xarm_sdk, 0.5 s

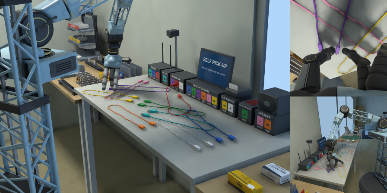R 730 162 40, -3 6 -100, -88 -47 0, 20, tips 0 -22 176, 30 124 158, 0 21 178, -30 124 157. Base. Camera -932 -1194 705, 78 53 -33, 55 -83 -4
arm.set_servo_cartesian([730.4, 161.9, 40.0, -179.7, 3.8, -62.0])
arm.set_gripper_position(110)
arm.move_thumb(0.0, -22.5, 175.8)
arm.move_index(30.3, 123.7, 157.9)
arm.move_middle(0.0, 20.6, 177.8)
arm.move_ring(-30.3, 124.1, 157.2)
base.move(0.0, 0.0, 0.0)

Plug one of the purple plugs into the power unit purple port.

arm.set_servo_cartesian([729.4, 163.2, 21.2, -179.7, 3.8, -61.5])
arm.set_gripper_position(108)
arm.move_thumb(0.0, -21.0, 175.7)
arm.move_index(30.3, 125.4, 157.2)
arm.move_middle(0.0, 19.3, 177.9)
arm.move_ring(-30.3, 124.4, 157.0)
